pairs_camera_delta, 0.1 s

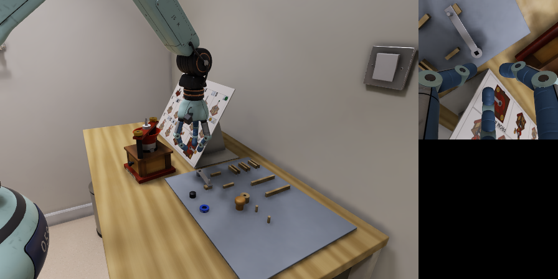R -50 18 777, -4 92 39, -81 -26 53, 33, tips 0 -25 147, 21 12 147, -21 12 147. Base. Camera 428, 3 -92 -39

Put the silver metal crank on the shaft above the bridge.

position x=+8 y=+11 z=+3 rotation rx=+0.2 ry=-8.3 rz=-3.5 grip=+1 thumb thumb_x=+0 thumb_y=+0 thumb_z=+0 index index_x=+0 index_y=+0 index_z=+0 middle middle_x=+0 middle_y=+0 middle_z=+0 | base forward=+0 left=+0 turn_left=+0.0
